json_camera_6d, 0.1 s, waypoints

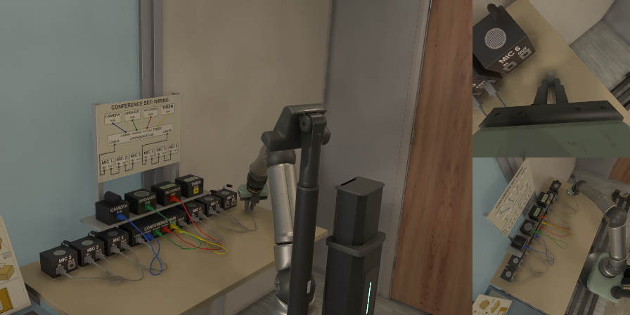R 53 203 2079, -15 69 71, 97 -4 24, 14. Base. Camera 806, 4 -96 -28
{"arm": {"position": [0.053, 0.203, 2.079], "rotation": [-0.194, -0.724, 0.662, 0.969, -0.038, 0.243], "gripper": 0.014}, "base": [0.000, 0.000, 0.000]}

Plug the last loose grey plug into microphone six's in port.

{"arm": {"position": [0.034, 0.191, 2.065], "rotation": [-0.387, -0.709, 0.590, 0.883, -0.101, 0.459], "gripper": 0.000}, "base": [0.000, 0.000, 0.000]}
